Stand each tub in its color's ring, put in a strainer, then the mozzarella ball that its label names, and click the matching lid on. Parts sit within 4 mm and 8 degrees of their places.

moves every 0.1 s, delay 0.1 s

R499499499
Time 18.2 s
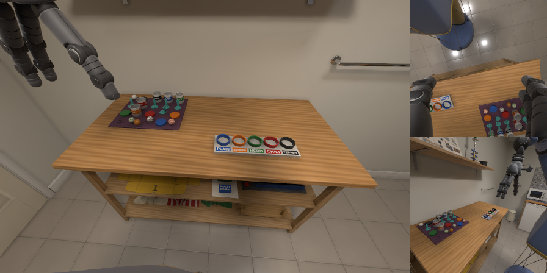C542 R436530320500600500406500535152t500408677i515590678m485590678e544435284 E521542

E500490
E500467
E500441
E500429
E500439
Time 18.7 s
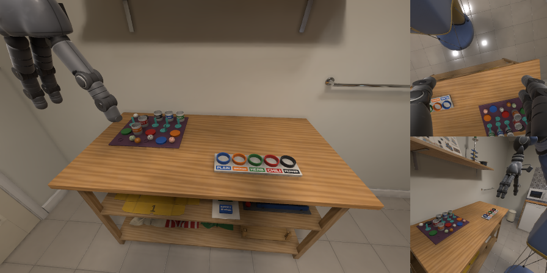C534 R436534319500600500406500535152t500408677i515590678m485590678e544438283 E521534

hold
hold
hold
hold
hold
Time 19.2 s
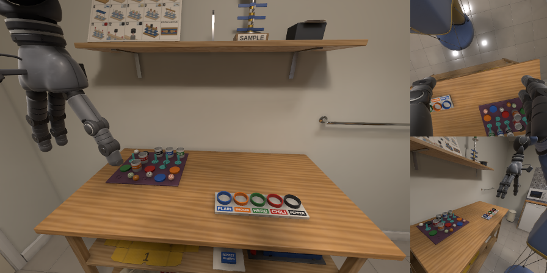C524 R436538318500600500406500535152t500408677i515590678m485590678e544442282 E521524

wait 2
R500500499
Re501498504
Re501496506
Re501493509
Re502492511
R499500498e502490512
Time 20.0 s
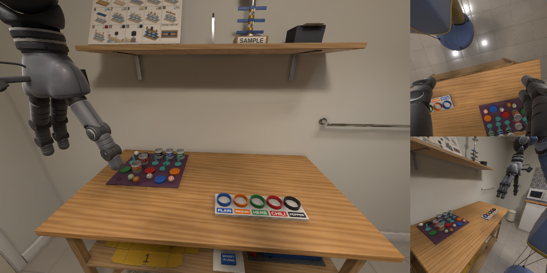C524 R436541318500600500406500535152t500408677i515590678m485590678e544444284 E521524

Re502490513
Re501489514
Re501488514
Re501489513
Re501490511
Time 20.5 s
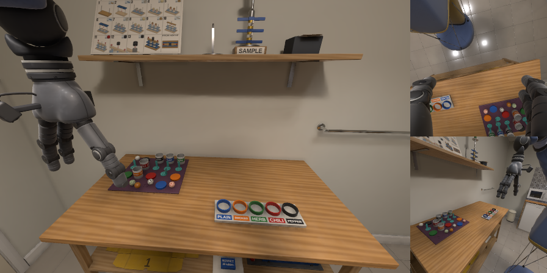C524 R436551318500600500406500535152t500408677i515590678m485590678e545448290 E521524

Re500491510
R500498499e500493509
Re500496506
hold
hold
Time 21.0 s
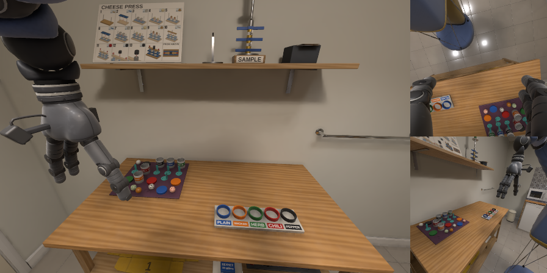C524 R436559318500600500406500535152t500408677i515590678m485590678e545451295 E521524

hold
Re500496496
Re498488486
Re496483478
Re495482474
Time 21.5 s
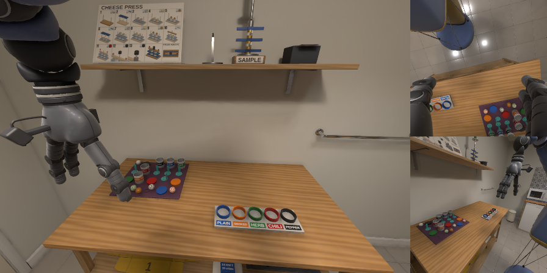C524 R436559318500600500406500535152t500408677i515590678m485590678e544449292 E521524

Re495484475
Re494485475
Re494486475
R499498499e493487475
R499498499e492488476
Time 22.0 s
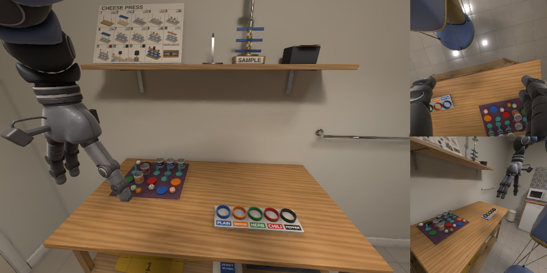C524 R436559318501600500406501535152t500408677i515590678m485590678e539439275 E521524

Re492489477
hold
hold
hold
hold
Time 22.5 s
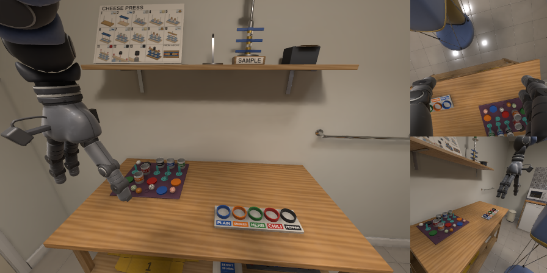C524 R436559318500600500406500535152t500408677i515590678m485590678e537436269 E521524

B500504500
B499510500
B498517500
B497523500
B496530500
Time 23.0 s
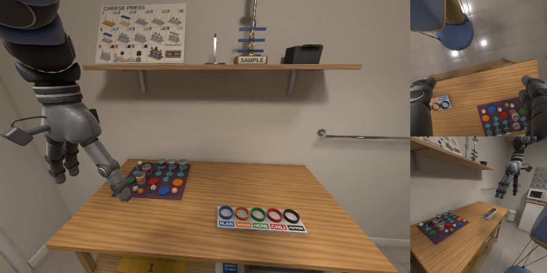C524 R435559318500600500406500535152t500408677i515590678m485590678e537436269 E521524

B496536500
B495542500
B494546499
B494553499
B493557500
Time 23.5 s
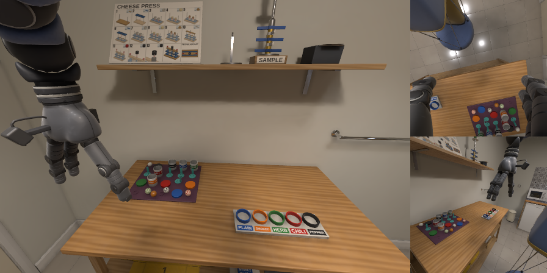C524 R436559318500600500406500535152t500408677i515590678m485590678e536436270 E521524

B493561500
B492565500
B492568500
B492569500
B492572499
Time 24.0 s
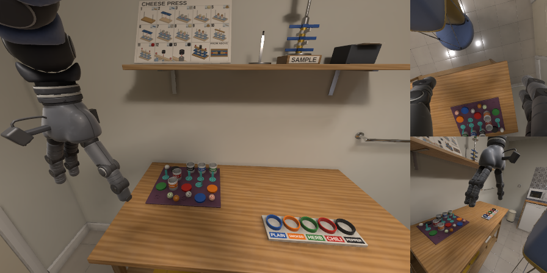C524 R436559318500600500406500535152t500408677i515590678m485590678e540436269 E521524

B491574499
B491573500
B491573500
B492571500
B492571499
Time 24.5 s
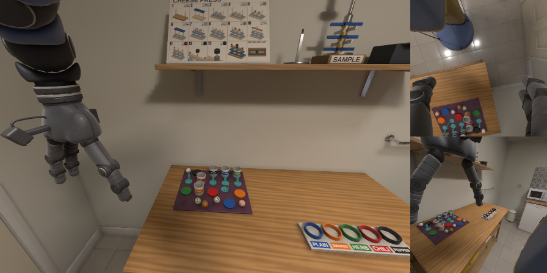C524 R436559318500600500406500535152t500408677i515590678m485590678e541436268 E521524

B492569499
B492565500
B492563500
B493559500
B493555500
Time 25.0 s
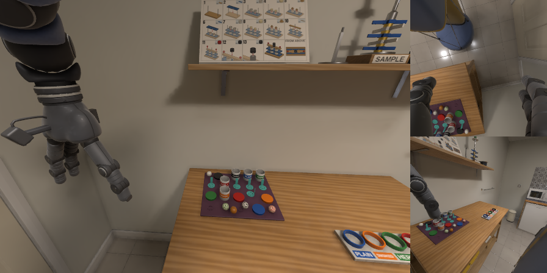C524 R436559318500600500406500535152t500408677i515590678m485590678e540436269 E521524

B494549500
B495544500
B496538499
B496532500
B497526500
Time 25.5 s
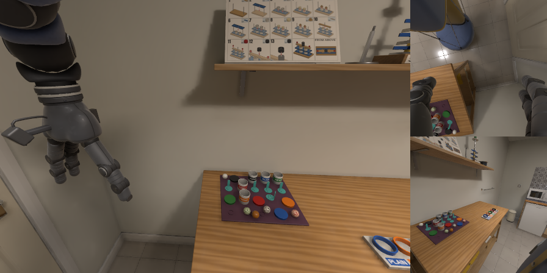C524 R436559318500600500406500535152t500408677i515590678m485590678e538436269 E521524

B498520500
B498513500
hold
hold
hold
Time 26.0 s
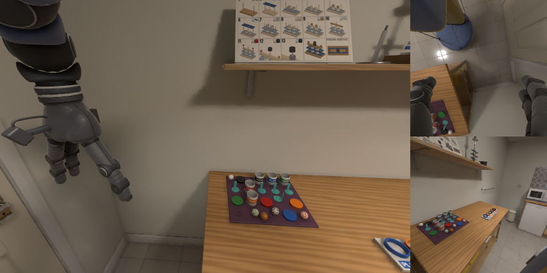C524 R436559318500600500406501535152t500408677i515590678m485590678e538436269 E521524

hold
hold
hold
E495502
E475509
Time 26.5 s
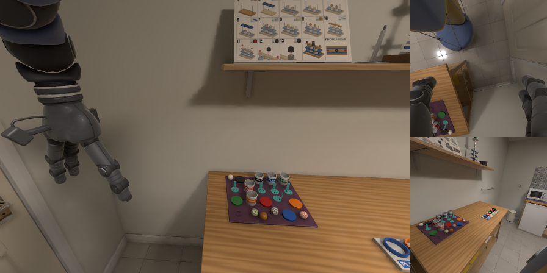C524 R435559318500600500406500535152t500408677i515590678m485590678e537436270 E521524

E443520
E409532
E383541
E373544
E381541
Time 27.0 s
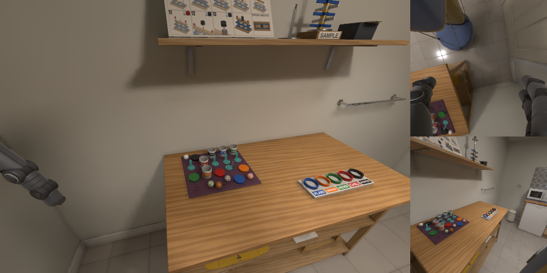C532 R406556289500600500400500498152t500408677i515590678m485590678e518433281 E499532

E405533
E441521
hold
hold
hold
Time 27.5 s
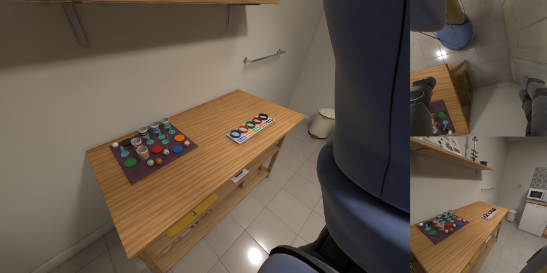C540 R389553249500600500409500459152t500408677i515590678m485590678e495430286 E476540

hold
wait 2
R504502508e500504514
R508506519500499500500e500508529
R512510533500498500500e502512543
R515512542500497500500e507510541
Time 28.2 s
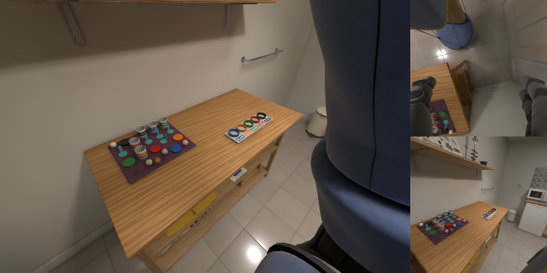C540 R390554252500600500409500458152t500408677i515590678m485590678e495431292 E476540

R517513547e514506532
R518514547501497500500e517502524
R518514547501497500500e518502521
R518514549501497500500e518503521
R518515550501497499500e517504520
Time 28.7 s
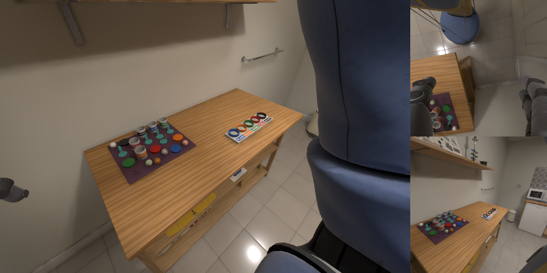C540 R398561276500600499412499453152t500408677i515590678m485590678e502435309 E476540

R517515550e516504519
R517515550501498500500e516504519
R517515549501497500500e515504518
R517514549501497500500e514504517
R517515548501497500500e513505517
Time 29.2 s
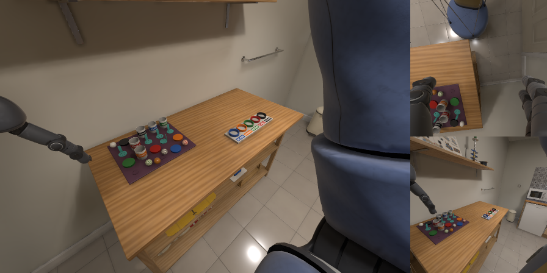C540 R409571306500600499414500448152t500408677i515590678m485590678e513437322 E476540

R517514548501497500500e512506517
R517514549e511507516
R517514549501498500500
R517515549502497500500
R517514549502497499500
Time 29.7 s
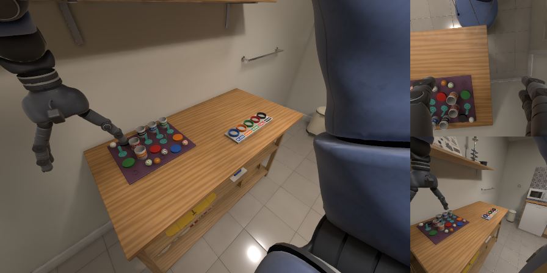C540 R417578330500600499417499445152t500408677i515590678m485590678e519440330 E476540

R517514549501497499500e510515524
R516514548501497500500e513520531
R517515549501498500500e515524535
R517515549501498500500e516527537
R517515549501497500500e517532539
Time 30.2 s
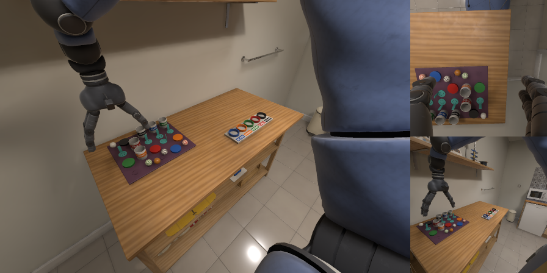C540 R426586356500600499420499440152t500408677i515590678m485590678e527449343 E476540

R517514549501497499500e518535539
R517514548501498499500e516533534
R515513544501498500500e512527526
R513511538501498500500e511526524
R510508528e508521518
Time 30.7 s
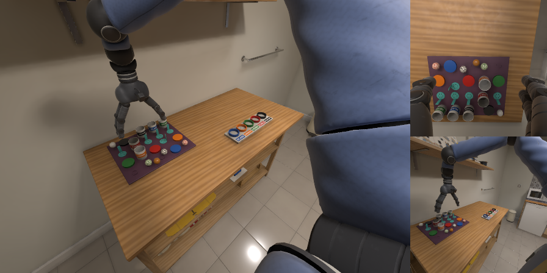C540 R435594382500600499423499437152t500408677i515590678m485590678e536464360 E476540

R506505518501499499500e503512510
R502501508
R500499501
R499499498501500500500
hold
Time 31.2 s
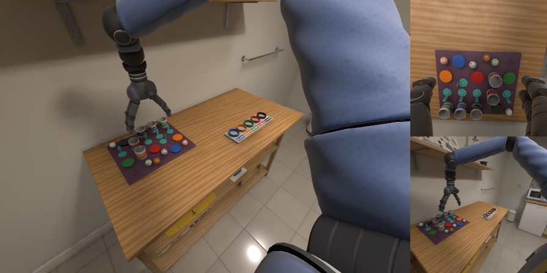C540 R438597392500600500424500435152t500408677i515590678m485590678e538470365 E476540

R499499500t500504500i500496500m500496500
R495497505500503500500t500512500i500488500m500488500
R489496511500507500500i500489500m500489500
R481504519501513500500t500510499i500490499m500490499
R475514526501518500500t500507499i500490499m500490499e471522511
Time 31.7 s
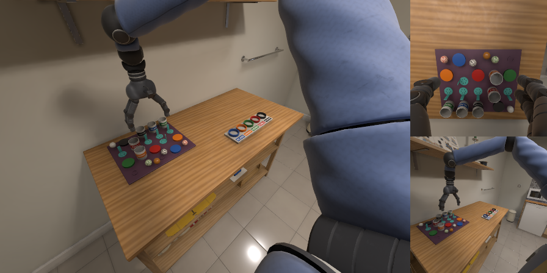C540 R436597394500600500421500439138t500419677i515579679m485579679e536471366 E476540

R472522530500522500500t500507500i500489500m500489500e467528514
R471525531500523500500t500506500i500488500m500488500e466532515
R471527531501523500500t500507500i500488500m500488500e466536515
R472527530502523501500t500507500i500488500m500488500e466537513
R472526530502524501500t500508500i500488500m500488500e466537511
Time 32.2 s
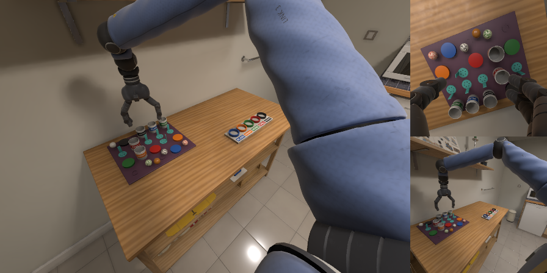C540 R422608410501600499404500472110t500430677i515563678m485563678e520485372 E476540

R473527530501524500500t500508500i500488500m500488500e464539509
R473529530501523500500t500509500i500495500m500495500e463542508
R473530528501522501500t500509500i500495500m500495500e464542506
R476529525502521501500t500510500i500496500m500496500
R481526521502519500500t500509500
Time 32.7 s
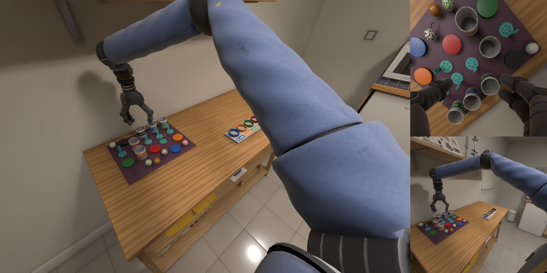C540 R408623426500600499401501515084t500442677i515549678m485549678e502504376 E476540

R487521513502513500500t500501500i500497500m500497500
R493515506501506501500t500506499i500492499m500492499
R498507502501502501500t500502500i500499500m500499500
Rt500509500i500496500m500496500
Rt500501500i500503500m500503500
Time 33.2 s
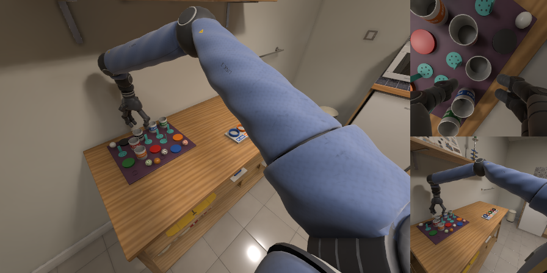C540 R402633433500600499406500534068t500452676i515542678m485542678e494516377 E476540

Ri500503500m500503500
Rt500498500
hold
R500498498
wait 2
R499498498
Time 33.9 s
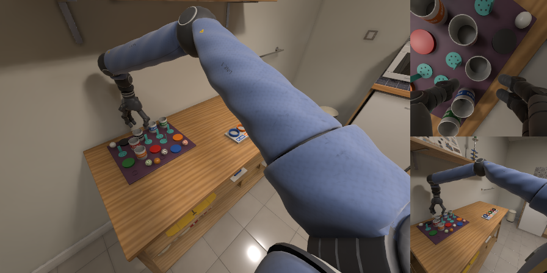C540 R402633433500600500406500534069t500453676i515545678m485545678e494515377 E476540

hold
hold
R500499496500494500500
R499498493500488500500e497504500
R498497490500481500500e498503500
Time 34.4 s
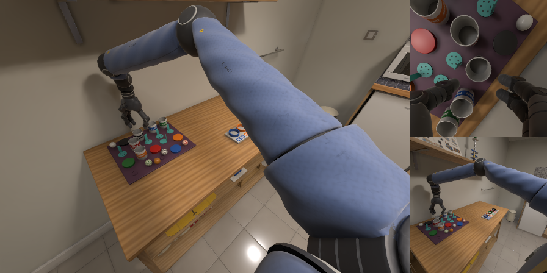C540 R402633432500600500403500526069t500453676i515545678m485545678e494515377 E476540

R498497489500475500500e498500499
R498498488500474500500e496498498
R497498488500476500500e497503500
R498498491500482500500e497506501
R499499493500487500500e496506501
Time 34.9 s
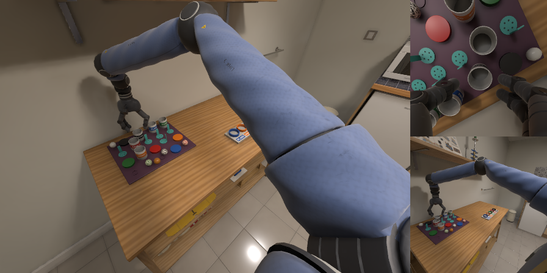C540 R401632428500600500401500487069t500453676i515545678m485545678e495513377 E476540

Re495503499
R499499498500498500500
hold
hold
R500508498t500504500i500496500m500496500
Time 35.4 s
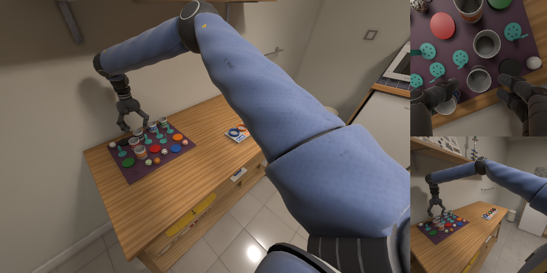C540 R401632427500600500402500479069t500453676i515545678m485545678e495513377 E476540

R500517498t500512500i500488500m500488500
R500521498t500512500
R500517499t500502500i500499500m500499500
R500509499t500508498i500494499m500494499
R500502498t500502500i500499500m500499500
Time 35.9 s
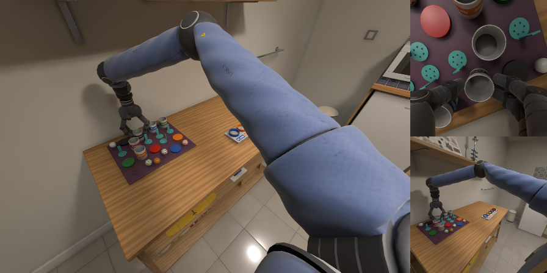C540 R401641426500600500402500479051t500463676i515537678m485537678e495518378 E476540

Rt500509498i500493499m500493499
Rt500514497i500490498m500489498
Rt500516495i500488497m500487497
Rt500513497i500490498
R500496499t500512497i500490498m500488498
R500492499t500510498i500491499m500489498
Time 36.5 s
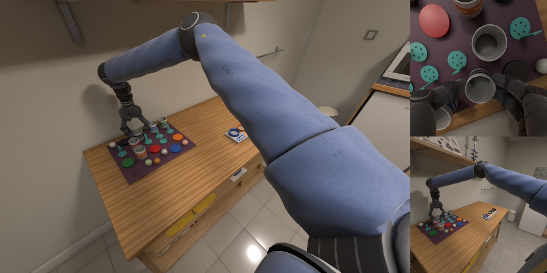C540 R401641426500600500402500479043t500468676i515533677m485534678e495518378 E476540

R500486499t500509498i500492499m500491498
R500481498t500509498i500494499m500492498
R499474498t500508498i500495499m500493499
R499470499t500507499m500494499
R499472499t500506499i500496499
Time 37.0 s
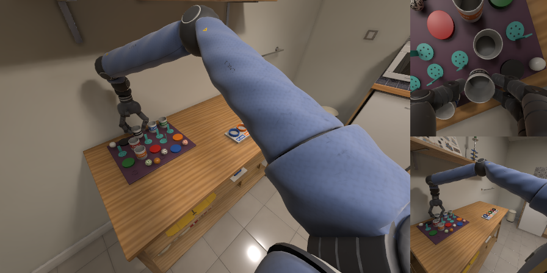C540 R401634426499600500402499479043t500467676i515532678m485534678e496514377 E476540

R500480499m500494499e493490494
R499488499i500497499m500495499e493494495
Rt500505499e494501498
hold
hold
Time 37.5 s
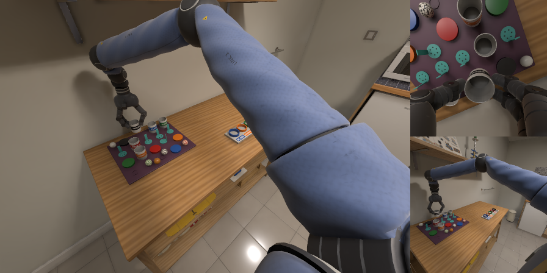C540 R401625427500600500402500479044t500466676i515533678m485534678e495509375 E476540

R504490500
R511483501500502499500
R525482506500504500500
R539488510500506500500
R549493514500507500500
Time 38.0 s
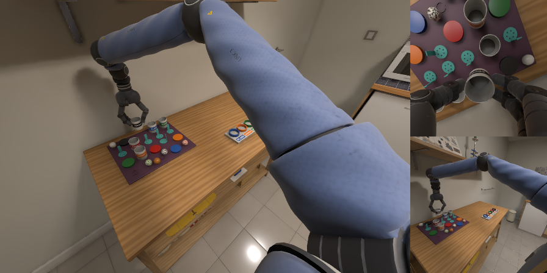C540 R406621428500600500402500481044t500466677i515533678m485534678e501506376 E476540

R551498514500508500500e540497512
R551500514500508499500
R551500514500508499500
R551500513500507500500
R552500514500508500500e541502507
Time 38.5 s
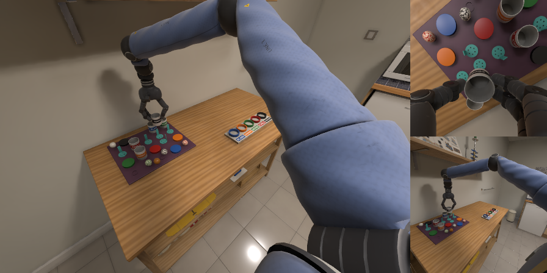C540 R432620436500600500400500495044t500466677i515533678m485534678e524503382 E476540

R552500514500508500500e537501505
R551500514500508499500e535503504
R552501514500508499500e537505504
R550501514500507499500e534506503
R551500514500507500500e536504501
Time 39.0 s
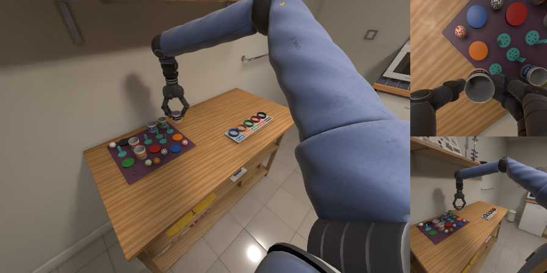C540 R462621445500600500401500511044t500466677i515533678m485534678e551503384 E476540

R552500514500508500500e535504500
R551500513500508499500
R550500514500508499500
R551500514500508499500
R553501514500508499500e531506497
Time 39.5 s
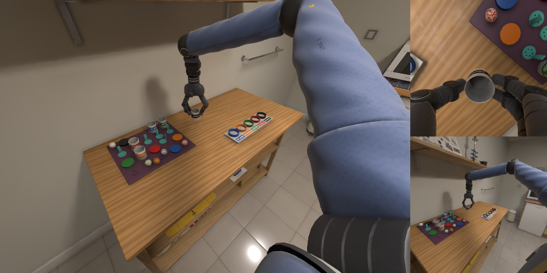C540 R486622452500600500403500523044t500466677i515533678m485534678e567504384 E476540

R552500514500507500500e529505496
R550499514500507500500e527506496
R551500514500508499500e526508496
R550501514500508499500e524508496
R551501514500508499500e523508496
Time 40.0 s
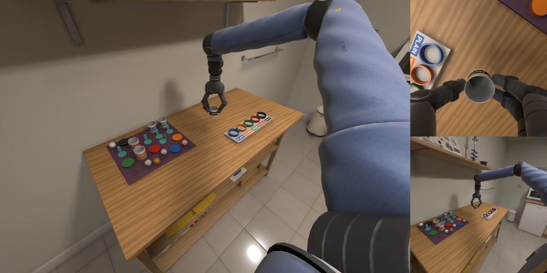C540 R516623461500600500408500538044t500466677i515533678m485534678e586507380 E476540

R551500514501508499500e522508496
R550499513501507499500e520509496
R552500514500508499500e519510496
R551500514500508500500e516509497
R552500514500508500500
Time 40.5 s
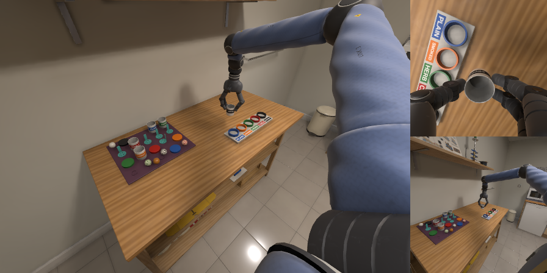C540 R540624468500600500413500550044t500466677i515533678m485534678e596509378 E476540

R551500514501507499500
R550500513501507499500
R550500513500508499500e511519501
R552500513500508499500
R551501514500508499500
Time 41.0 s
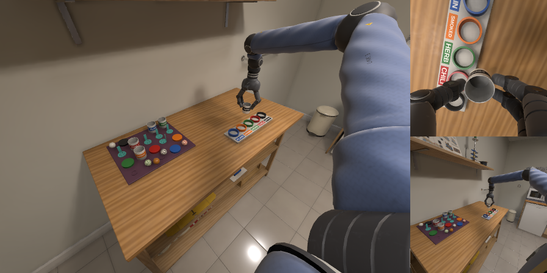C540 R568625477500600500421500562044t500466677i515533678m485534678e606515376 E476540

R550503513501508499500
R545505512501507499500
R539508510501506499500
R525510507500504499500
R513511503
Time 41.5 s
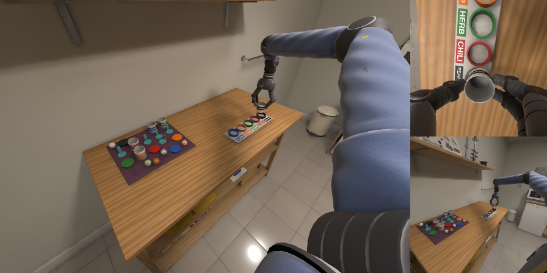C540 R592629484500600500430500572044t500466677i515533678m485534678e608522376 E476540

R504506500501501500500e495507504
R501501498
hold
hold
hold
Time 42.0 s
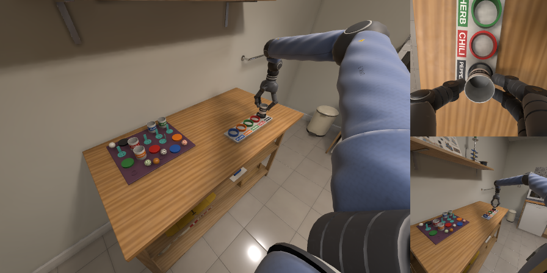C540 R596632485500600500432500573044t500466677i515533678m485534678e608523377 E476540

hold
hold
R498497498
hold
hold
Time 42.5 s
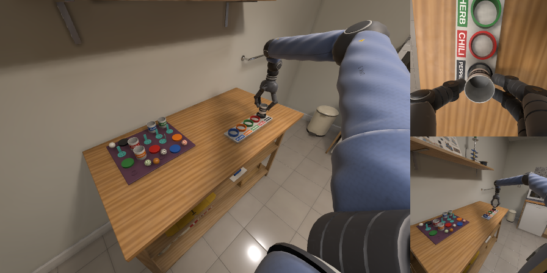C540 R596632485500600500432500573044t500466677i515533678m485534678e608523377 E476540

hold
R499503497
R498506497
R498507497
R499505498
R499507498
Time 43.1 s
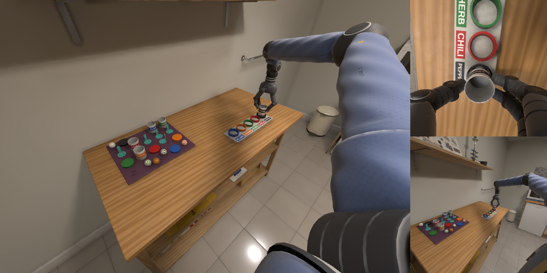C540 R595634485500600500432500573044t500466677i515533678m485534678e609524377 E476540

R500509498
R500509498e496517506
R500506498e497518506
hold
R499499498
